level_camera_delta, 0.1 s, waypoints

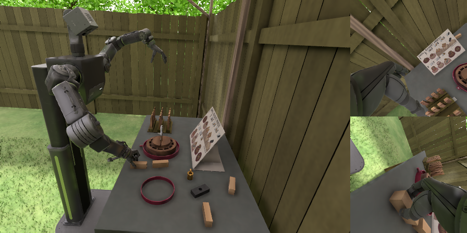R -199 687 877, 43 90 3, -4 -1 100, 25, tips 13 19 105, 20 57 106, 5 57 106, -8 34 55, -18 33 50. L -113 155 1358, 0 100 0, -100 0 2, 81, tips 13 10 103, 18 -89 104, 3 -90 105, -11 -90 102, -24 -88 86. Base. Camera 715, 2 39 92, 100 -5 0

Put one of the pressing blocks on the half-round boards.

R500499500499501499485t501505498i500499500m500499498r500500500l501500500 L501500500500500500500 B500500500
